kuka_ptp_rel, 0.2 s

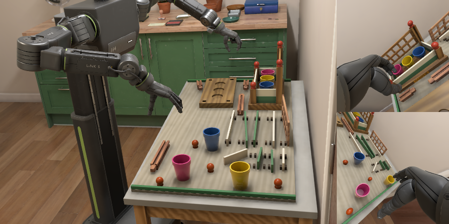R joints 110 75 -123 114 92 -39 -4, 481 -279 320, 0 0 -100, 77 64 0, 81, tips 13 -10 103, 18 89 104, 3 90 105, -11 90 102, -24 88 86. L joints 67 109 -98 105 57 -18 41, 367 580 257, 12 3 -99, -94 -30 -12, 30, tips 13 -18 104, 20 -61 105, 5 -61 105, -8 -33 55, -18 -33 50. Torso joints 848. Base. Camera 1189 -1333 910, -50 76 -43, 86 51 -10

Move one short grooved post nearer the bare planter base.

R: PTP_REL {A1 0.04, A2 0.10, A3 0.00, A4 0.09, A5 -0.05, A6 -0.03, A7 0.01}
L: PTP_REL {A1 -0.43, A2 -5.59, A3 -6.37, A4 -10.50, A5 -0.90, A6 9.24, A7 1.50}
L: GRIP(32.4)
